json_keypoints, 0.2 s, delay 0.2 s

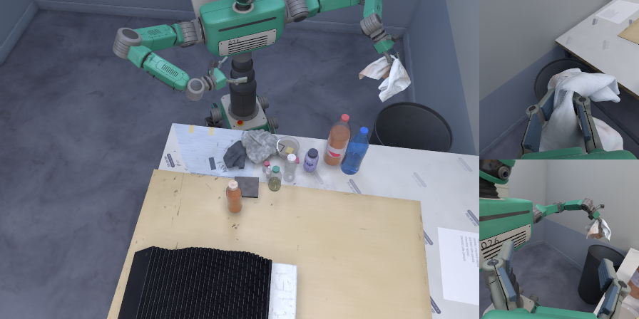R 374 -133 1148, -34 94 -7, 94 33 -10, 116. L 504 585 1069, 67 42 -62, 53 -85 0, 4. Base. Camera 1569 -464 2366, -52 14 -84, 30 95 -3
{"right": {"points": [415.4, -245.6, 1156.1, 310.8, -155.7, 1154.7, 438.2, -110.4, 1141.0]}, "left": {"points": [423.9, 534.9, 1142.6, 510.5, 574.6, 1068.7, 498.1, 594.7, 1068.7]}, "base": [0.0, 0.0, 0.000]}

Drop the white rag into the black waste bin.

{"right": {"points": [415.3, -243.6, 1156.4, 310.6, -153.8, 1154.8, 438.1, -108.5, 1141.2]}, "left": {"points": [423.9, 536.7, 1141.6, 511.1, 575.4, 1067.7, 497.5, 597.4, 1067.7]}, "base": [0.0, 0.3, 0.000]}
